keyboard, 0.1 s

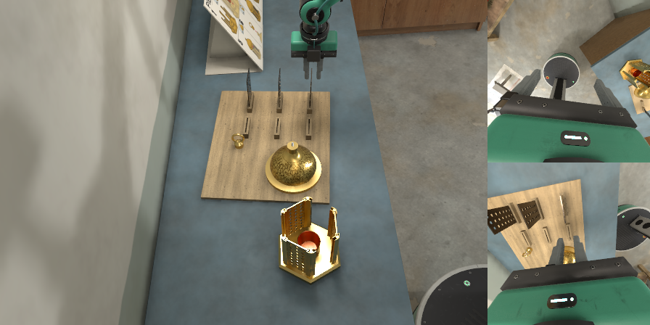R 98 839 901, -1 100 -1, 100 1 -10, 20. L 303 625 90, 0 100 0, -65 0 76, 110. Base. Camera 1026, -8 80 59, 99 10 0

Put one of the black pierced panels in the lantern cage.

R> a1 f3 w14
